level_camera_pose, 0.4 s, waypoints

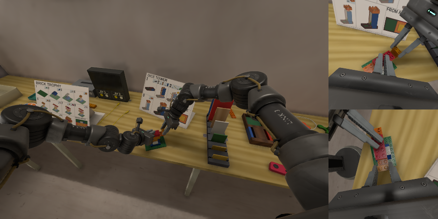R -4 599 475, -43 90 -11, -25 0 97, 30. L -69 586 455, 41 57 71, 86 0 -50, 6. Base. Camera 699, 0 67 74, 100 0 0
R499650369457590489475500597030 L483646364541557571586500450006 B500500500

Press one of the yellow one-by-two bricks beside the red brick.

R499651369458590490476500597000 L482649363541559569586500449008 B500500499
